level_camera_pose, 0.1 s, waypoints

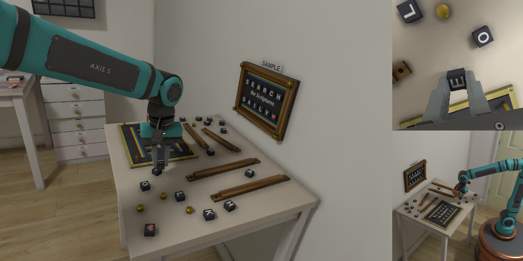R -68 405 583, 0 100 -1, -97 0 -24, 22. Camera 1246, 4 45 89, 100 -9 0
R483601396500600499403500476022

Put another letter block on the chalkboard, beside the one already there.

R481600413500600500403500477000
